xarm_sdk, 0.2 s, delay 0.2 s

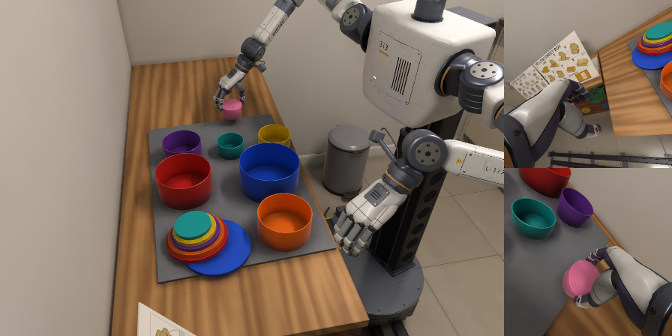R 385 -529 91, 1 0 -100, 100 0 1, 77, tips 15 2 124, 24 94 125, 6 94 125, -10 40 59, -21 40 53. L 500 340 273, 0 0 -100, -100 0 0, 62, tips 15 -8 124, 21 -85 126, 4 -85 125, -12 -87 121, -27 -88 109. Base. Camera 952 745 935, -35 -68 -64, -89 46 -1
right.set_servo_cartesian([385.4, -528.8, 91.4, 179.4, -0.1, 90.2])
right.set_gripper_position(686)
right.move_thumb(15.1, 1.6, 124.5)
right.move_index(23.9, 93.8, 125.5)
right.move_middle(6.3, 94.2, 125.1)
right.move_ring(-9.5, 40.4, 58.7)
right.move_little(-21.3, 40.1, 53.5)
left.set_servo_cartesian([500.1, 339.9, 272.6, 180.0, 0.0, -89.9])
left.set_gripper_position(548)
left.move_thumb(15.2, -8.4, 124.4)
left.move_index(20.9, -85.5, 125.6)
left.move_middle(4.2, -85.2, 125.2)
left.move_ring(-12.3, -86.5, 121.5)
left.move_little(-27.5, -88.1, 109.2)
base.move(0.0, 0.0, 0.0)

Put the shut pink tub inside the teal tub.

right.set_servo_cartesian([392.4, -515.6, 101.3, 179.4, -0.1, 90.2])
right.set_gripper_position(553)
right.move_thumb(15.5, 26.0, 123.5)
right.move_index(22.8, 81.3, 126.4)
right.move_middle(6.3, 80.4, 124.2)
right.move_ring(-10.5, 41.9, 56.7)
right.move_little(-21.4, 41.7, 50.7)
left.set_servo_cartesian([500.1, 339.9, 272.5, 180.0, 0.0, -89.9])
left.set_gripper_position(551)
left.move_thumb(15.3, -8.1, 124.4)
left.move_index(20.9, -85.7, 125.6)
left.move_middle(4.2, -85.0, 124.9)
left.move_ring(-12.3, -86.3, 121.5)
left.move_little(-27.5, -88.3, 109.2)
base.move(0.0, 0.1, 0.0)
